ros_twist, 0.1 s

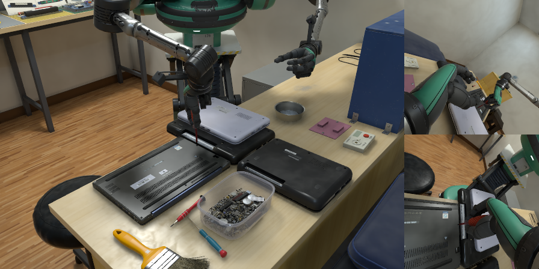R 490 -71 97, 7 9 -99, -99 -13 -9, 9, tips 16 33 124, 24 58 125, 6 56 125, -10 43 56, -22 42 51. L 363 211 207, 37 -93 -2, -93 -36 -3, 42, tips 15 -18 124, 23 -75 126, 6 -75 125, -10 -40 66, -21 -39 60. Base. Camera 1373 -137 584, -85 8 -51, 11 99 -2

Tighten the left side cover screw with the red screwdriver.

right_twist: {linear: {x: 0.001, y: -0.002, z: -0.011}, angular: {x: 0.00, y: 0.00, z: 0.00}}
right_gripper: {position: 0.001}
right_thumb: {thumb_x: 0.000, thumb_y: 0.000, thumb_z: 0.000}
right_index: {index_x: 0.000, index_y: 0.000, index_z: 0.000}
right_middle: {middle_x: 0.000, middle_y: 0.000, middle_z: 0.000}
right_ring: {ring_x: 0.000, ring_y: 0.000, ring_z: 0.000}
right_little: {little_x: 0.000, little_y: 0.000, little_z: 0.000}
left_twist: {linear: {x: 0.000, y: 0.000, z: 0.000}, angular: {x: 0.00, y: 0.00, z: 0.00}}
left_gripper: {position: 0.042}
left_thumb: {thumb_x: 0.000, thumb_y: 0.000, thumb_z: 0.000}
left_index: {index_x: 0.000, index_y: 0.000, index_z: 0.000}
left_middle: {middle_x: 0.000, middle_y: 0.000, middle_z: 0.000}
left_ring: {ring_x: 0.000, ring_y: 0.000, ring_z: 0.000}
left_little: {little_x: 0.000, little_y: 0.000, little_z: 0.000}
cmd_vel: {linear: {x: 0.000, y: 0.000}, angular: {z: 0.00}}
